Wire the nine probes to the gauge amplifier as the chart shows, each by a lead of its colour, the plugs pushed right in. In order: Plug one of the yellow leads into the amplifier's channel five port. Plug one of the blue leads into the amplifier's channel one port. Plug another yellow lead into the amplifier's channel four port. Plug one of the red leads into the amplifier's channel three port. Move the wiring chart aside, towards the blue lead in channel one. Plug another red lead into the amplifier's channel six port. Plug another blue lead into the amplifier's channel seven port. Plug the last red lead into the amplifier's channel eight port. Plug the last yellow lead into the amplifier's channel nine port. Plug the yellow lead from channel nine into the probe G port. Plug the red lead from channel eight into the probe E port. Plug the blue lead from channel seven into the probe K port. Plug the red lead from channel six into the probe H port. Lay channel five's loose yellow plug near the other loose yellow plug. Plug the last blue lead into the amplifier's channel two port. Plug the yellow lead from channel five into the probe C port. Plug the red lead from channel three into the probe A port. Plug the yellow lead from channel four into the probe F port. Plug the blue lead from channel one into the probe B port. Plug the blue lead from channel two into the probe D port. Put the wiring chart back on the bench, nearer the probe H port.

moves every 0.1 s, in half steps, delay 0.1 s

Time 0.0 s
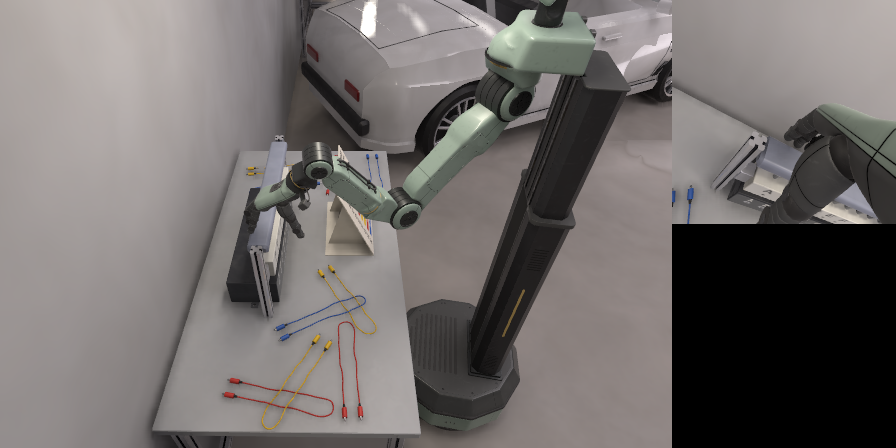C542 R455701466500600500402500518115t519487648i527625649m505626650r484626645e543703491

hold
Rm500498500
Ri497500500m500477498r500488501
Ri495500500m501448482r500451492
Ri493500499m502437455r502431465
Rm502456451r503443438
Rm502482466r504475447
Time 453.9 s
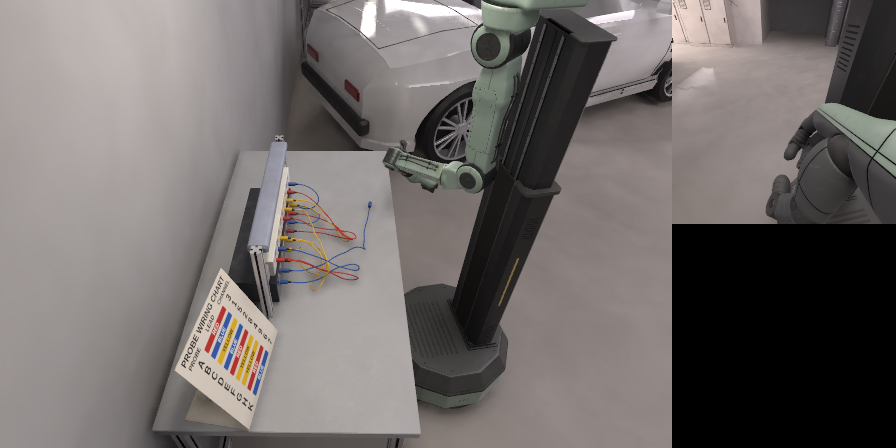C542 R586774613516585551595500470013t522534628i523579631m508553589r486548580e606703533

R495500496 B532502553
B536502558
B538502559
B538502560
B537502558
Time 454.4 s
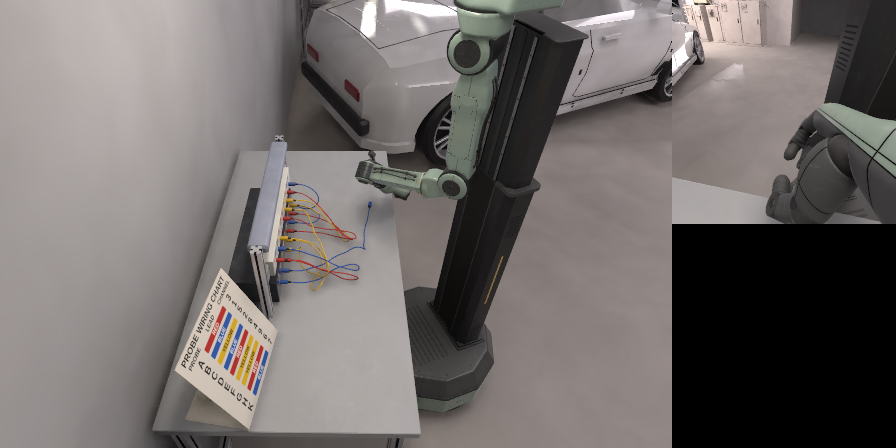C542 R553774599505585553600500490013t522534628i523579631m508553589r486548580e590703525

B533502552
B528502544
B521501533
B514501521
hold
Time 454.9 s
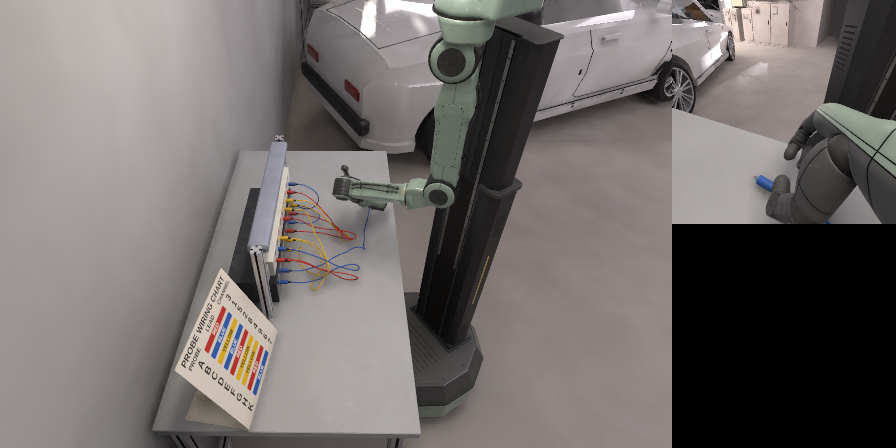C542 R529774583497585553600500507013t522534628i523579631m508553589r486548580e577703516

R502500504
hold
hold
hold
hold
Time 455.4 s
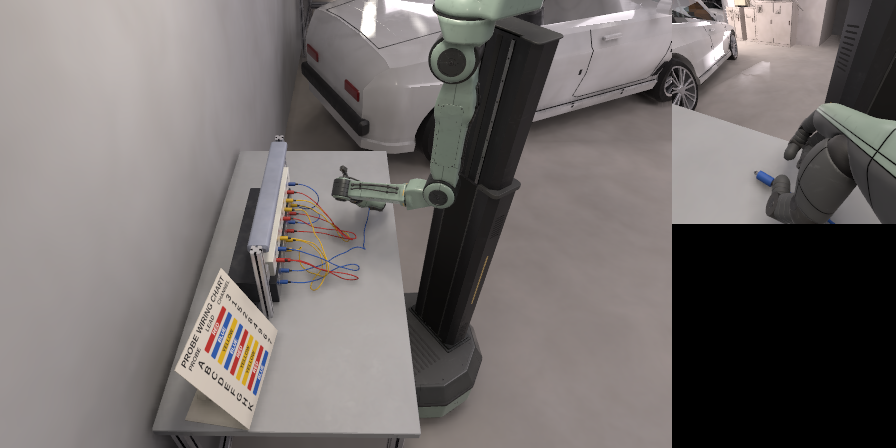C542 R529774583496585553600500508013t522534628i523579631m508553589r486548580e576703515

R500508507
R498520516
R498534523
R497544528
R497540520
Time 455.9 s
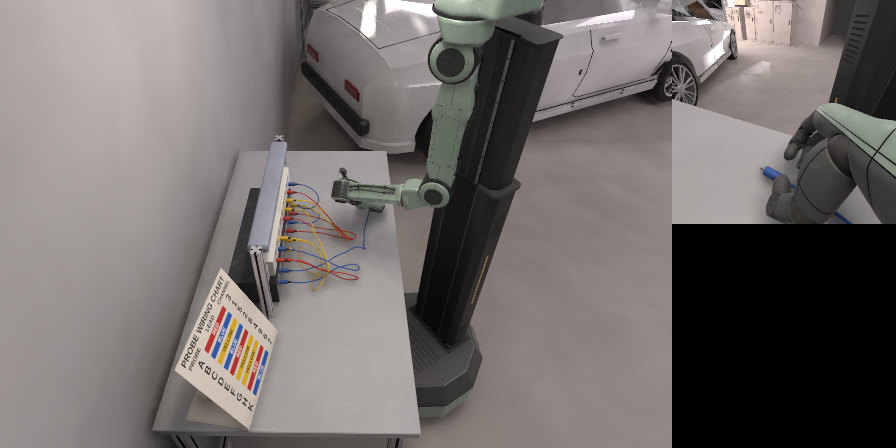C542 R528780587496585553600500508013t522534628i523579631m508553589r486548580e573703516

R498528509
R499514502
hold
R500502500
R500502500
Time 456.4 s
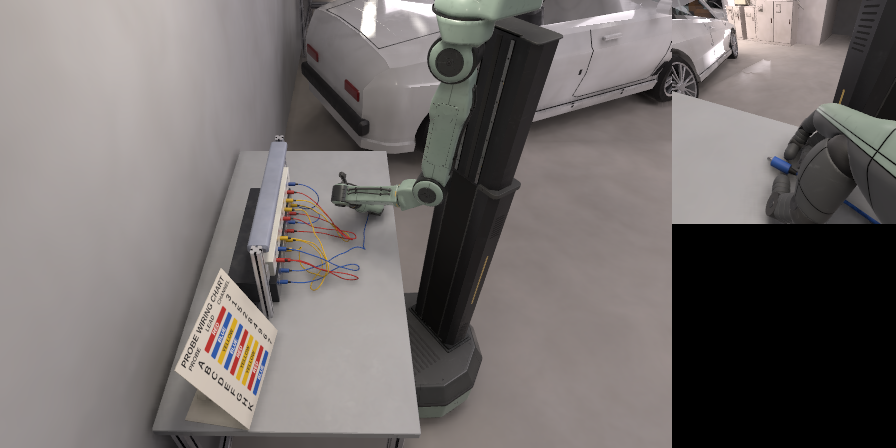C542 R528786589496585553600500508013t522534628i523579631m508553589r486548580e570703518

Rt500503500i500496500
Rt500504500i501495500
Ri501495500
Ri501495500
Rt499502500i500495500
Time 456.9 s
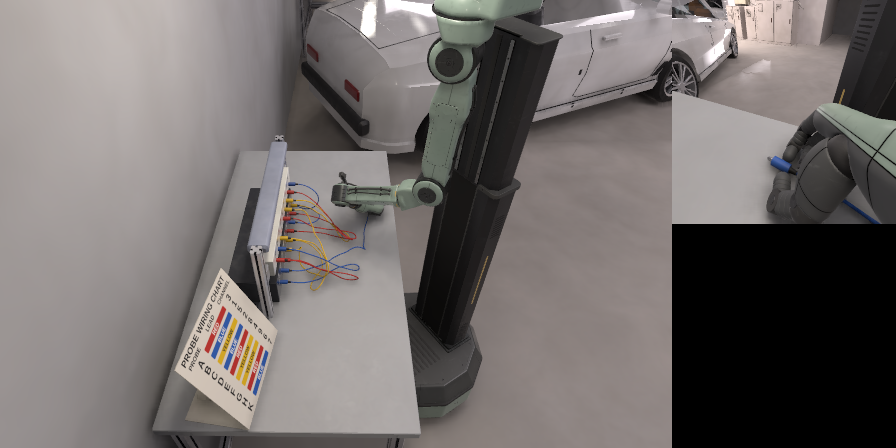C542 R528786589496585553600500508006t523538628i524574631m508553589r486548580e570703518

Ri500495500
Rt499502500i500495500
Rt500501499i501497498
R502500501t501510496i502490495m500500497r500500497
Rt502517492i504484490m500500496r500500496
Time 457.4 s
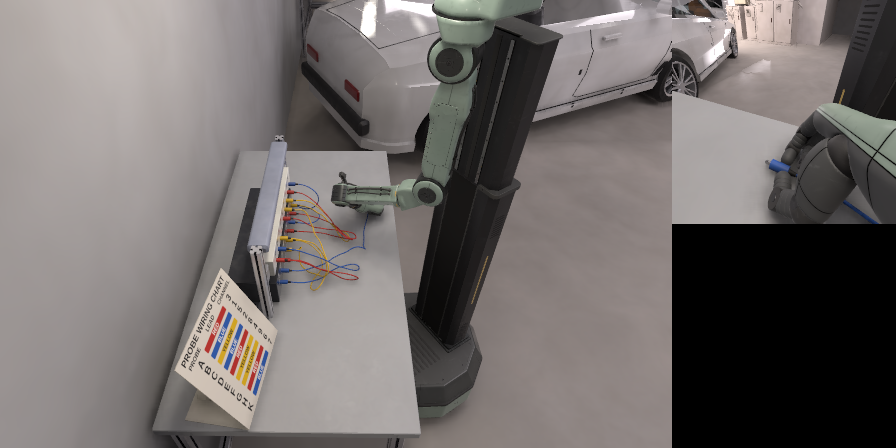C542 R528786589496585553600500508002t522539628i525568630m508553589r486548580e570703518

R500494500t501514494i502487493m500500496
R500490500m500500496r500500496
R501478498t501509497i502491496m500500496
R501460496t502508497i502492496m500500496r500500497
R500448493m500500496r500501497
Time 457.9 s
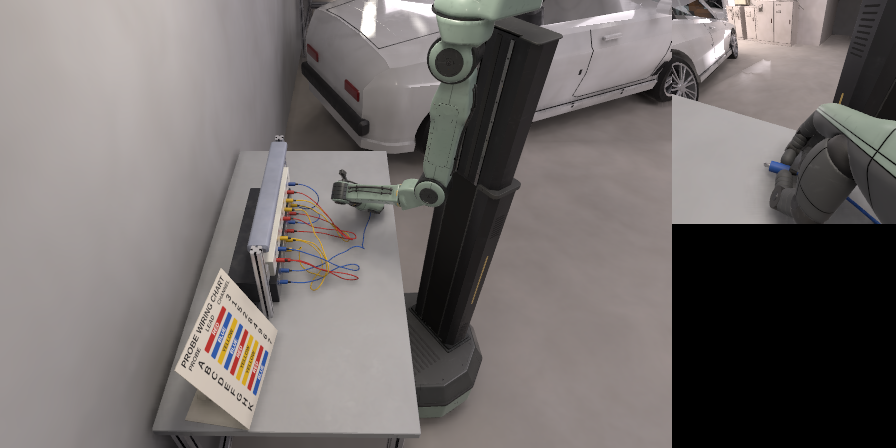C542 R528782588496585553600500508000t522541628i525567631m508553582r486548574e571703517

R500446490t502510496i502490495m500500496r500501497
R502456491t502512495i502488493m500500497r500501497
R499470494t502513494i502487492m500501497r500501497
R500484497t502515492i501485490
R500494497t502515493i499486491r500501498
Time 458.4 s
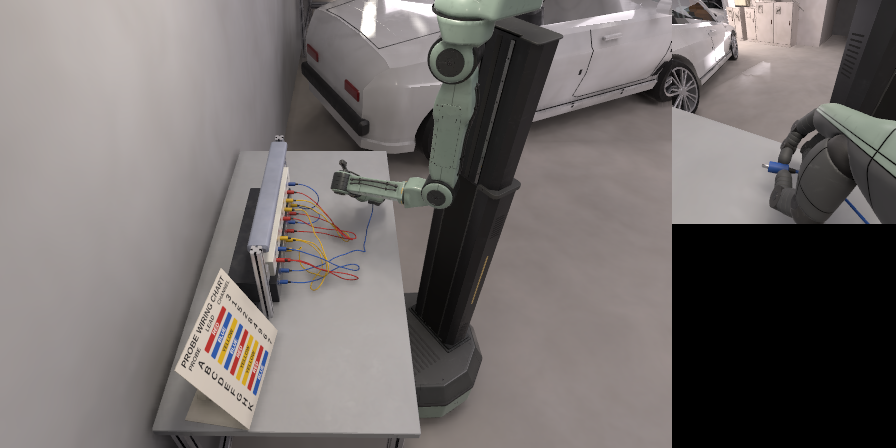C542 R528770586496585553600500508000t522541629i530567631m508554577r486550569e576703515

Rt502511495i496490494m500501498r500501498
R500500500t503508496i497492495r500502499
Rm500500499
Rm500500501
hold
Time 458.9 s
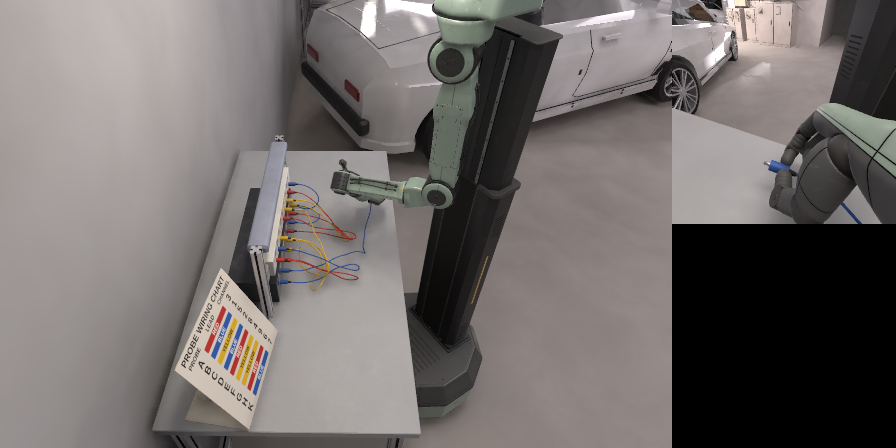C542 R528770586496585553600500508000t522541628i525567631m508554574r486552567e576703515

R497496498500498500500
R489492492499494502500
R473482483497488500500
R457470471494480501500
R444460461495472504500t501509496i502491495
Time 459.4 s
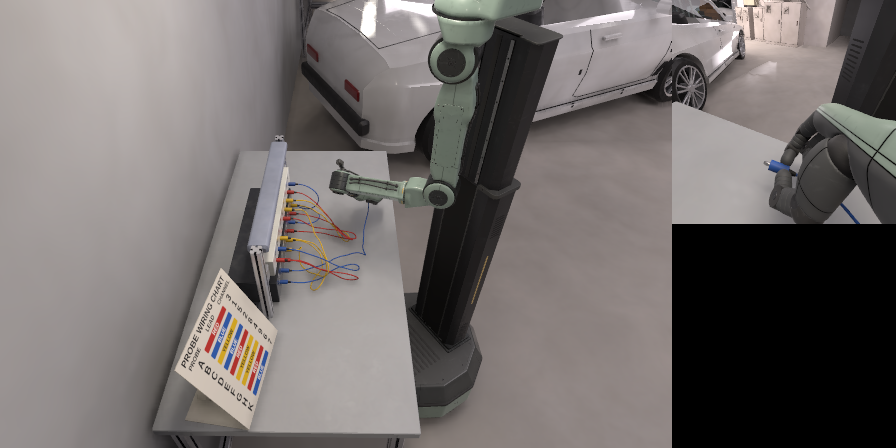C542 R524767583492585551599500515001t522541628i525567631m508555575r486552567e577703515

R436456455495468504500t501511495i502489494
R431452452493466502500t501512494i502487492
R430450451493466502500t502514493i503486491
R430452451492466504500t503516492i504484490
R428454452492466504500t503518491i504483489
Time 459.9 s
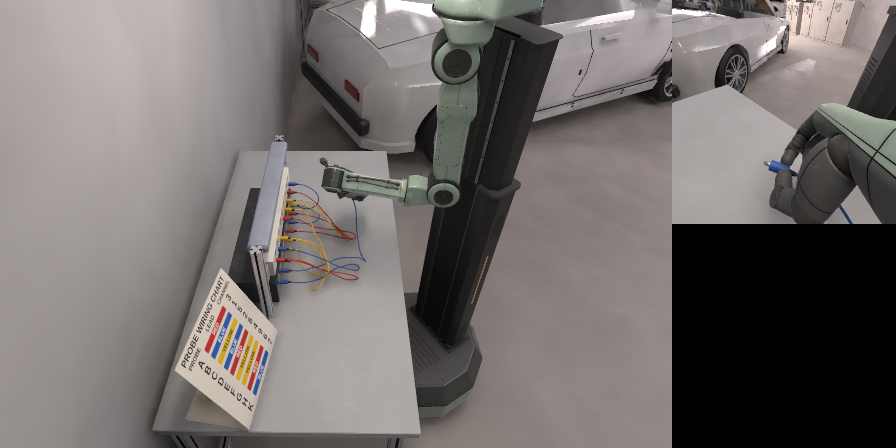C542 R505754570475588541590504544000t522541628i524567631m508555575r486552567e578703516

R428452450493466502500
R427454447494468501500
R426456448494470501500
R426456448493470502500
R427458444494468501500
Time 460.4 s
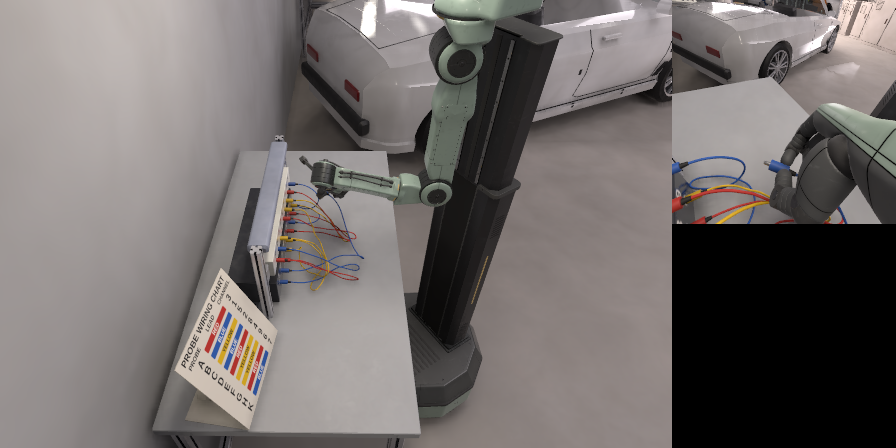C542 R484741555464589527573509568000t522542628i525567631m508555575r486552567e571703517

R431462439496466499500
R434468434496464499500
R439476431497462500500
R450490429497458500500
R468506429498456499500
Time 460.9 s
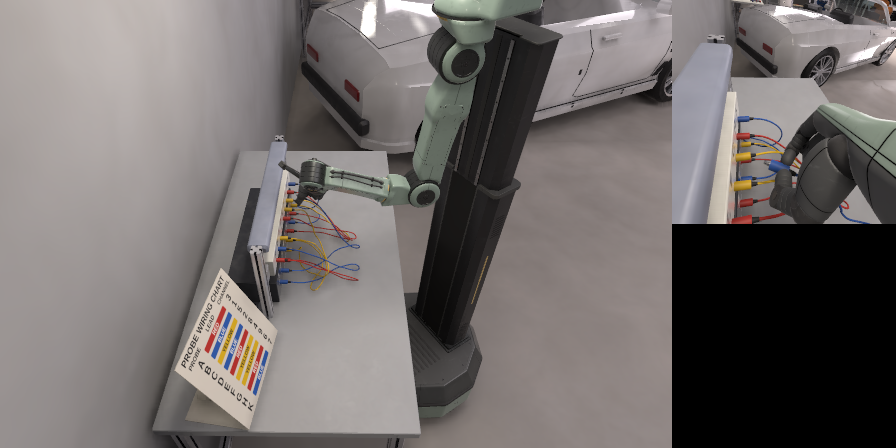C542 R466733536458590511546510588000t522542628i525567631m508555575r486552567e561703516

R485526432500454497500
R502546437501454498500
R503554448501460498500
R495552466500470500500
R486544482500482500500
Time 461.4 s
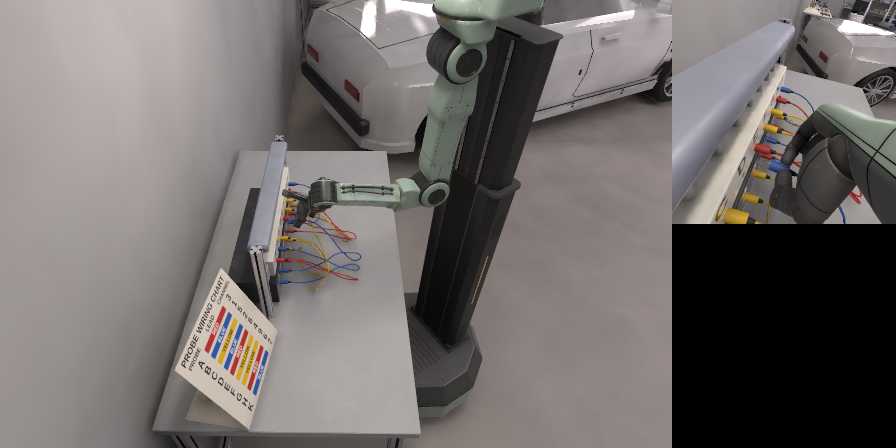C542 R463743518460591496508508599000t522542628i525567631m508555575r486552567e567703516

R482530494
R486516499
Rt502515492i504484490
R502502501t501514493i503485491
Rt501509496i502489494m500500499r500500499
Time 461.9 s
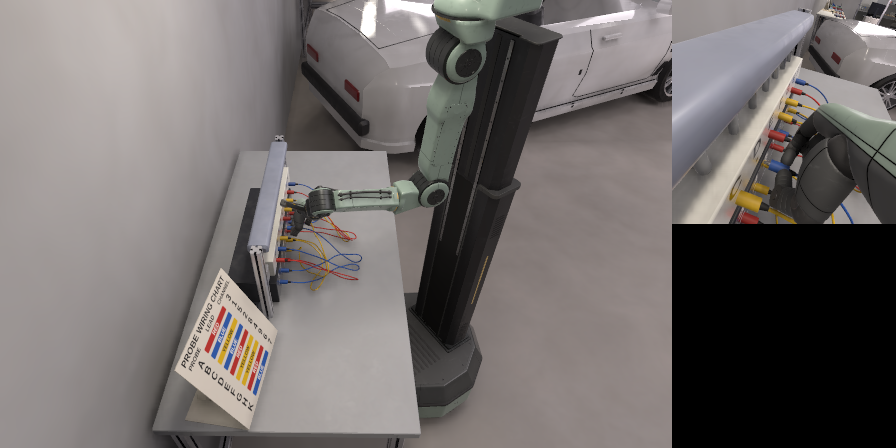C542 R459748516460591493502508600000t522542628i524567631m508555575r486552567e567703516

Rt501507497i502491495
hold
Rr500500501
hold
hold
R498500499500500497500
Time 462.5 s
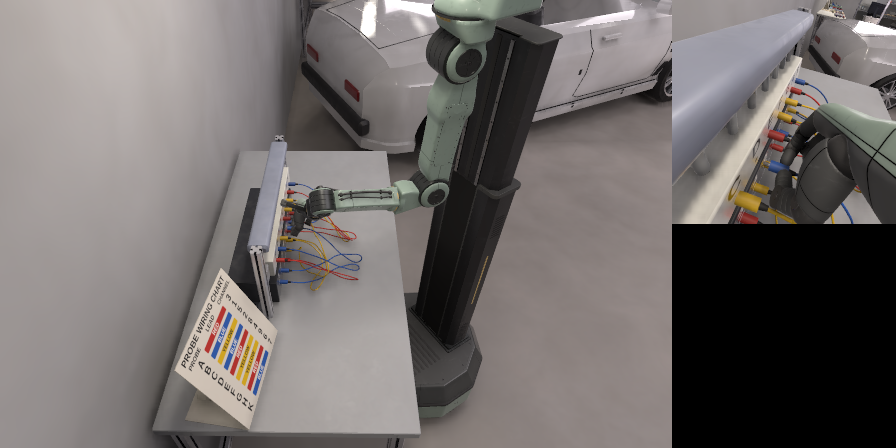C542 R460748516460591493502508600000t522541628i525567631m508555575r486552567e567703516

R496500499498502496500
R494498501498504496500
R494498501499504494500
R493498500
R493500500
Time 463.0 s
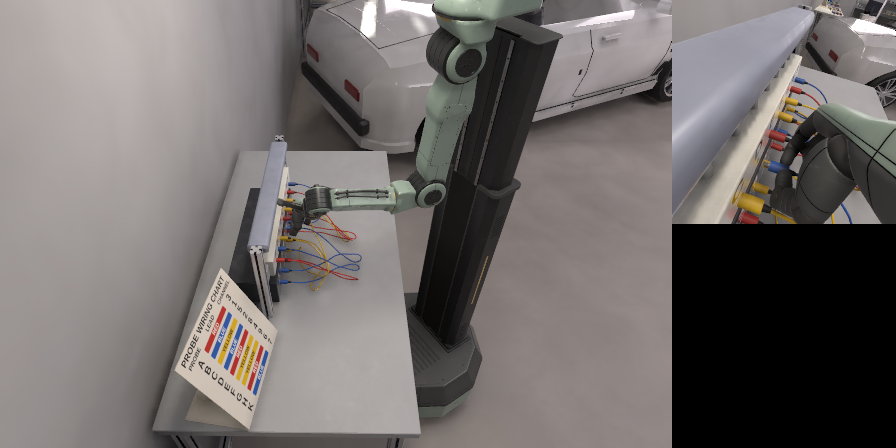C542 R459748516463593493505509599000t522541628i525567631m508555575r486552567e564703515

R493500500
R493500500
R491500498
R493500500
R496498499
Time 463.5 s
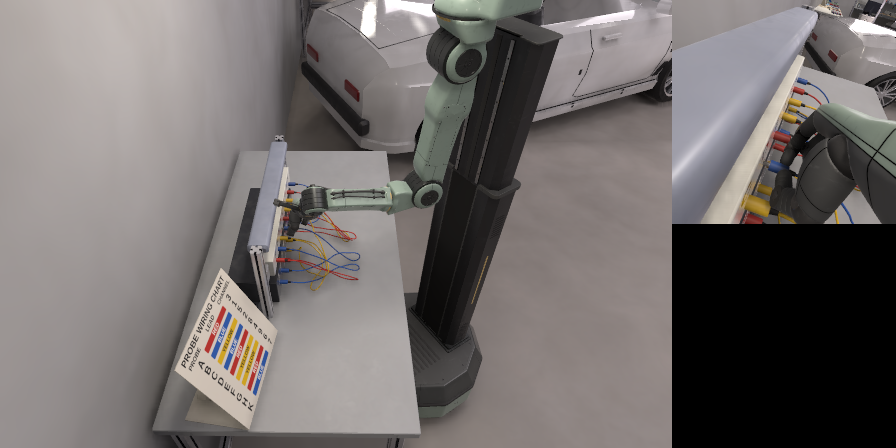C542 R457748516464593493505509599000t522541628i525567631m508555575r486552567e562703515

Rt501509496i502490494m500499501
Rt501511495i502488493
Rt501513493i502486491
Rt502515492i503485490
Rt502516491i502483488
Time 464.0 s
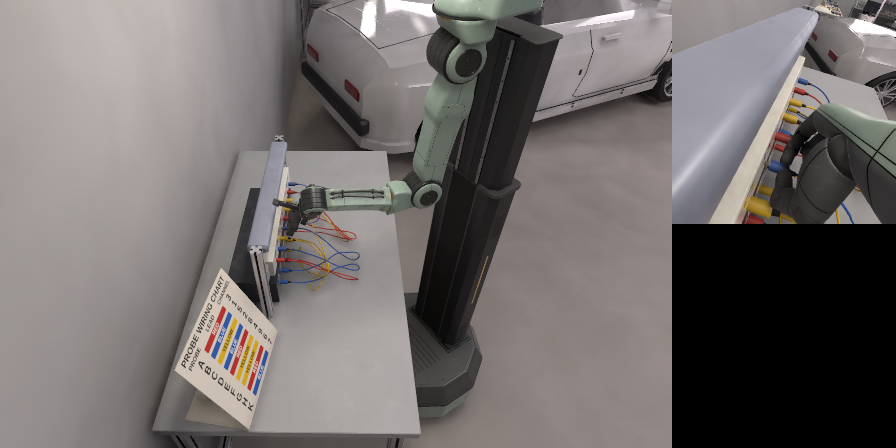C542 R456748517464593493505509599000t522542628i526567631m508554575r486552567e561703515

Rt503517491i502482488
Rt503513493i503486491m500501500
R497500500t502515493i503485490
R493498500t502516492i503483489
R488498499t503517491i503482488
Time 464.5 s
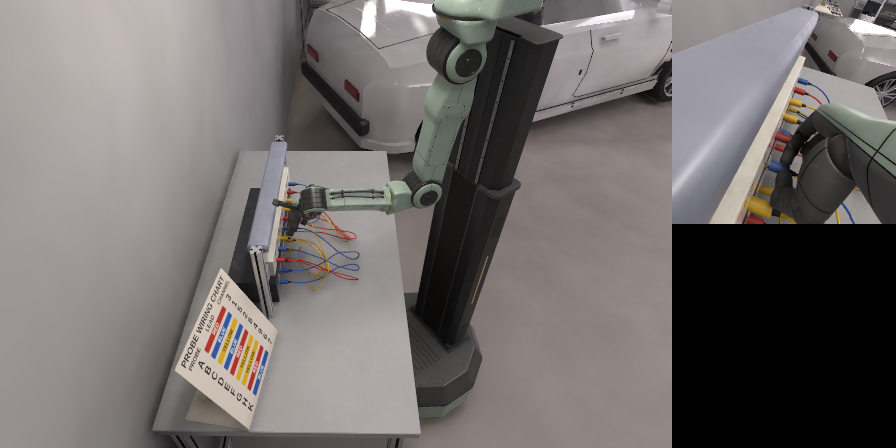C542 R456748517464593493505509599000t521542628i525567631m508554575r486552567e561703515

R488498499
R487498498
R484498498
R481498499
R480498497
